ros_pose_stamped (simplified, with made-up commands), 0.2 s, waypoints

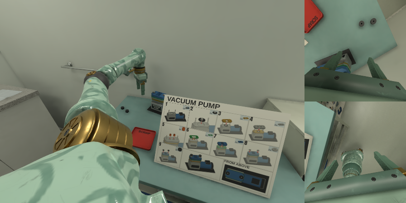R 448 -157 1024, 0 0 -100, 0 -100 0, 110. L 308 727 1005, 0 1 -100, -2 100 1, 78. Base. Head 67 33. Camera 117 82 1353, 33 77 -55, 92 -39 0
right_pose: {position: {x: 0.4479, y: -0.1571, z: 1.0239}, orientation: {x: 1.000, y: 0.000, z: -0.001, w: 0.001}}
right_gripper: {position: 0.1100}
left_pose: {position: {x: 0.3076, y: 0.7265, z: 1.0050}, orientation: {x: -0.008, y: 1.000, z: 0.004, w: 0.000}}
left_gripper: {position: 0.0776}
base: {forward: 0.0000, left: 0.0000, turn_left: 0.000}
head: {pan: 1.169, tilt: 0.580}

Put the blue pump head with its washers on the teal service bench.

right_pose: {position: {x: 0.4478, y: -0.1573, z: 1.0239}, orientation: {x: 1.000, y: 0.000, z: -0.001, w: 0.000}}
left_pose: {position: {x: 0.3453, y: 0.7098, z: 1.0134}, orientation: {x: 0.196, y: 0.981, z: 0.003, w: 0.001}}
